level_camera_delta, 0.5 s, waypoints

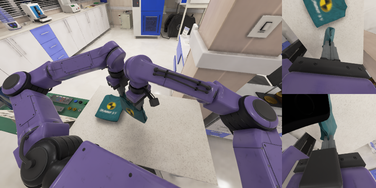R -8 381 244, 0 100 0, 68 0 73, 5. L -102 381 331, 0 100 1, 68 0 73, 4. Base. Head 22 50. Camera 638, 0 77 64, 100 0 0

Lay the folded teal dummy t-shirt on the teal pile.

R500500500500498500495 L499500499500498501496 B501500500
